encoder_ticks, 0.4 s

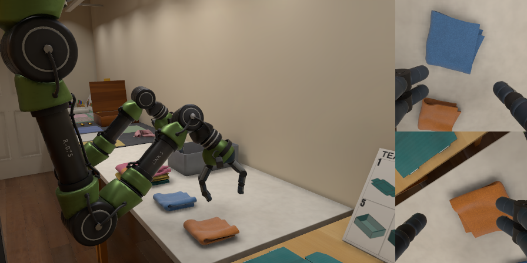R joints -11 4 126 -25 -89 -154, 516 -195 173, 12 -4 -99, -90 41 -12, 75, tips 0 -47 145, 12 45 147, -12 46 147. L joints -7 5 131 -7 -91 -164, 510 170 203, 11 -10 -99, 98 17 10, 70, tips 0 44 146, 12 -43 147, -12 -43 147. Torso joints 624. Base. Camera 54 -944 538, 45 87 -21, 89 -46 -3
1927,2093,3485,1769,1040,298,75,0,-47,145,12,45,147,-12,46,147,1968,2109,3541,1969,1014,178,70,0,44,146,12,-43,147,-12,-43,147,624,0,0,2048

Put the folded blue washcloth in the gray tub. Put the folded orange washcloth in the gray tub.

1885,2007,3533,1849,1116,203,69,0,-42,145,12,42,147,-12,42,147,1949,1999,3554,1930,1123,126,70,0,45,146,12,-43,147,-12,-44,147,624,0,0,2048
